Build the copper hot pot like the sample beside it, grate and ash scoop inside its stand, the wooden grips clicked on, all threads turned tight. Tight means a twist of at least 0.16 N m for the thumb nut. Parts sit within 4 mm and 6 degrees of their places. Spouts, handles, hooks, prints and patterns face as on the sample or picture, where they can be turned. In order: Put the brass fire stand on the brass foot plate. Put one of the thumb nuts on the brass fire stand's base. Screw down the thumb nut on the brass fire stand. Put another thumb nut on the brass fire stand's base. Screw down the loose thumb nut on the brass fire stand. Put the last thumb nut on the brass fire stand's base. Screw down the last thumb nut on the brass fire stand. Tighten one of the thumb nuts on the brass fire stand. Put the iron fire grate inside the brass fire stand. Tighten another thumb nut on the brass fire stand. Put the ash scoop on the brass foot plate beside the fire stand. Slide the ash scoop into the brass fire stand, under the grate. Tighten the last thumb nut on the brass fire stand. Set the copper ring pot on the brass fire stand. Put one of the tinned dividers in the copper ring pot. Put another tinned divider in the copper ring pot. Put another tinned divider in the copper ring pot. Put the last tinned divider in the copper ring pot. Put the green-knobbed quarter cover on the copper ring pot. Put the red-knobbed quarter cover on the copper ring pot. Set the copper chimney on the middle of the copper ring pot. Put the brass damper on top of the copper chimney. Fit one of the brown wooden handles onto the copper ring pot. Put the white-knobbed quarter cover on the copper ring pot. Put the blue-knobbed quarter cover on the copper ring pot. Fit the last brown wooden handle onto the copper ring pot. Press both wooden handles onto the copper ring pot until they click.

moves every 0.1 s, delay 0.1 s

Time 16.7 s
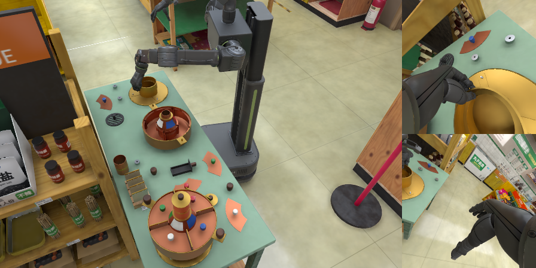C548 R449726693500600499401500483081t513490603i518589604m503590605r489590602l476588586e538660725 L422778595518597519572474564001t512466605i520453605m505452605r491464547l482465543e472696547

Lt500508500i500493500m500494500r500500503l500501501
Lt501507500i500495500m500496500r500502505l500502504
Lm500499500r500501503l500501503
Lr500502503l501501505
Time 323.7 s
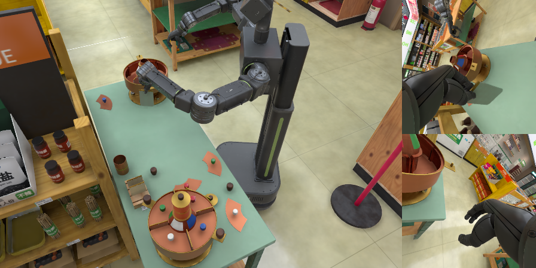C548 R469752663500600500404500528034t512516604i520562605m505563606r492534556l482532550e558698692 L445731533469595499492497400000t513466604i520457606m505457605r492465547l482465543e511694463

L508487570500512500500e472491545
L508489570500512500500e473491549
L508491571500512500500e475494552
L508492571500512501500e477496555
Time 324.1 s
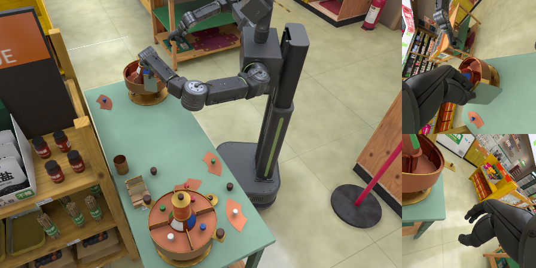C548 R469752663500600500404500528034t512516604i520562605m505563606r492534556l482532550e558698692 L448727559469595503478496403000t513466604i520457606m505457605r492465547l482465543e500690481

L508495570501512501500e479498558
L508499568501511501500e483502557
L508505561501510500500e488504552
L507511550500508500500
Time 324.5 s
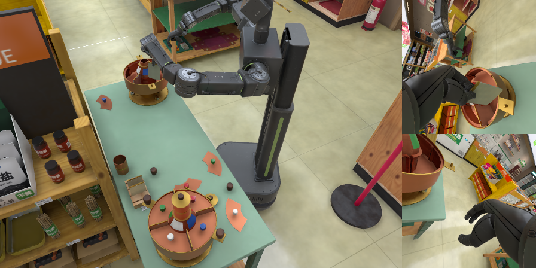C548 R469752663500600500404500528034t512516604i520562605m505563606r492534556l482532550e558698692 L450725579470595507466496406000t513466604i520457606m505457605r492465547l482465543e495690495

L505516535500506501500
L503517521500504501500
L502514510
hold
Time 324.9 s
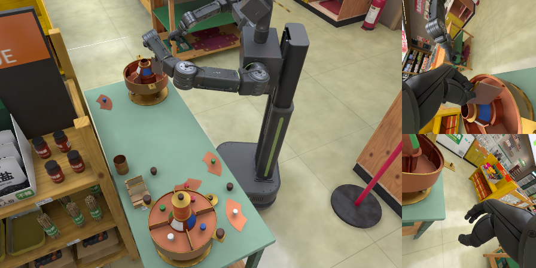C548 R469752663500600500404500528034t512516604i520562605m505563606r492534556l482532550e558698692 L451731594470595509459496409000t513466604i520457606m505457605r492465547l482465543e493693508

hold
hold
hold
hold
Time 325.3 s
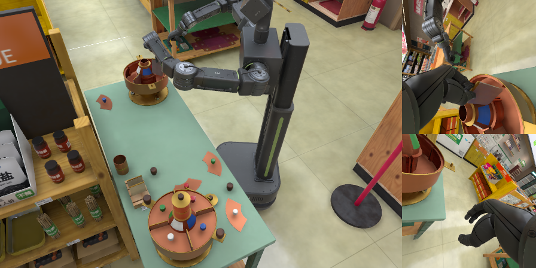C548 R469752663500600500404500528034t512516604i520562605m505563606r492534556l482532550e558698692 L452732595470595509458496409000t513466604i520457606m505457605r492465547l482465543e493693508

hold
L502499498
L502499497
hold
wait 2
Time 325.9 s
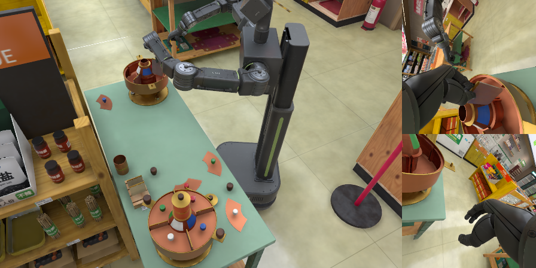C548 R469752663500600500404500528034t512516604i520562605m505563606r492534556l482532550e558698692 L452732594470595509458496409000t513466604i520457606m505457605r492465547l482465543e493693508

hold
L500499499503501497500
L499500500506502493500
L499502500508502491500
L500505500
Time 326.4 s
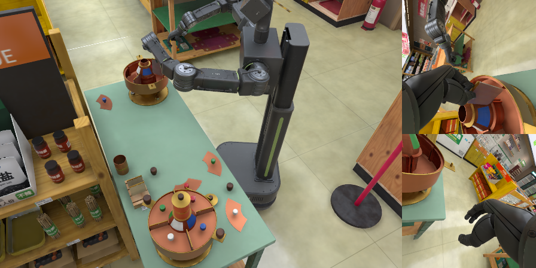C548 R469752663500600500404500528034t512516604i520562605m505563606r492534556l482532550e558698692 L451732595476596514457502410000t513466604i520457606m505457605r492465547l482465543e492696508

L501506500
L501506499501500499500i492526484r499499500l500499500
L502506499
L502507499
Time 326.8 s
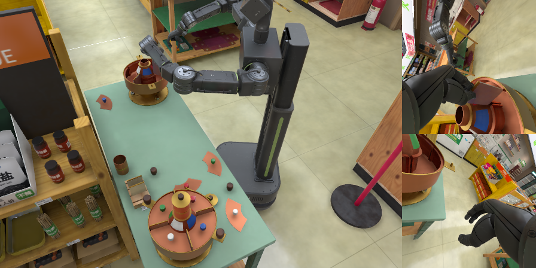C548 R469752663500600500404500528034t512516604i520562605m505563606r492534556l482532550e558698692 L451734595479596517457506410000t513466604i520457606m505457605r491464547l482465543e492698508

L501507499
L501507499
L501506499
L501506499
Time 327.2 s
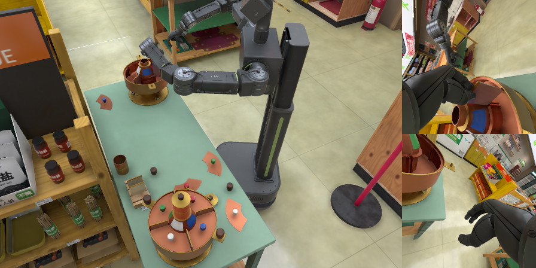C548 R469752663500600500404500528034t512516604i520562605m505563606r492534556l482532550e558698692 L451737595479596517457506410000t513466604i520457606m505457605r491464547l481465543e492700508

L501507499
L501507499
L502507499
L502507498
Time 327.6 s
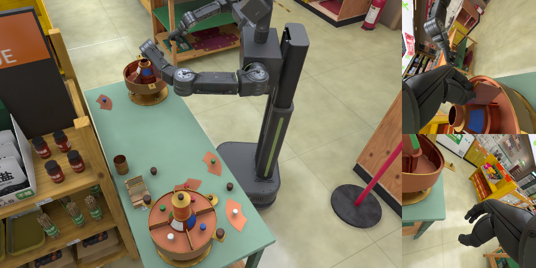C548 R469752663500600500404500528034t512516604i520562605m505563606r492534556l482532550e558698692 L451740595479596517457506410000t513466604i520457606m505457605r491464547l481465543e492701508

L501507498e500501501
L501507498
L501506499
L501506499
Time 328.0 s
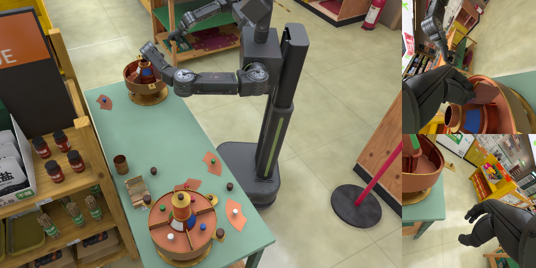C548 R469752663500600500404500528034t512516604i520562605m505563606r492534556l482532550e558698692 L451742595479596517457506410000t513466604i520457606m505457605r491464547l481465543e492702508

L501506499
L501507499
L502507499t506461472m498519487
L502507499
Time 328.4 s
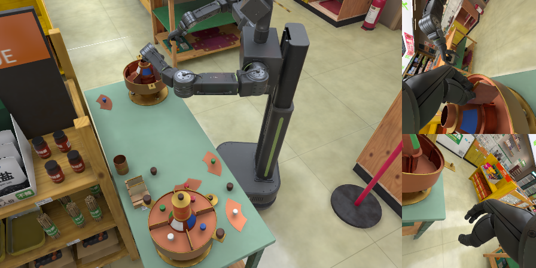C548 R469752663500600500404500528034t512516604i520562605m505563606r492534556l482532550e558698692 L451745595479596517457506410000t513466604i520457606m505457605r491464547l481465543e492703508

L502507499
L501507498
L501506498
L501506499
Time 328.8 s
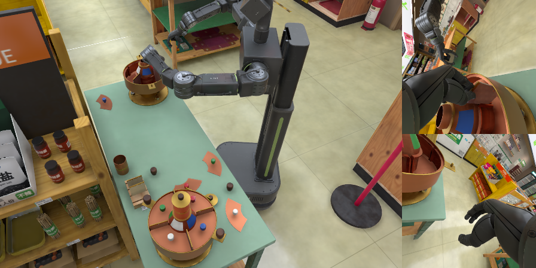C548 R469752663500600500404500528034t512516604i520562605m505563606r492534556l482532550e558698692 L451747595479596517457506410000t512466604i520458606m505457605r491464547l481465543e492705508

L501506499
L501507499
L501507499
L501507499
